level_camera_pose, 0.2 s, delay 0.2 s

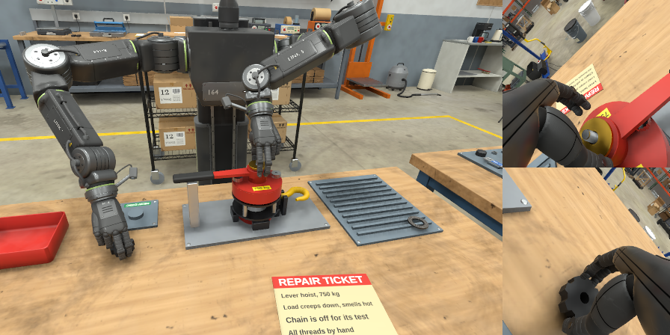R -273 492 493, 0 100 0, 53 0 -85, 45, tips 13 8 104, 20 66 105, 5 66 105, -8 34 51, -17 33 46. L 32 338 624, 0 100 0, -25 0 97, 62, tips 13 -2 105, 20 -76 106, 5 -77 105, -8 -34 55, -18 -33 49. Base. Camera 508, 2 49 87, 100 -4 0
R432623373500600500553500415045t500500500i500500500m500500500r500500500l500500500 L508585406500600500475500597062t500500500i500500500m500500500r500500500l500500500 B500500500

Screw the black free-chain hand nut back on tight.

R433613374500600500556500417031t501522496i499489498m500488497r500500498l500500498 L509580406499600499471501596061i500499500r500500501l500500501
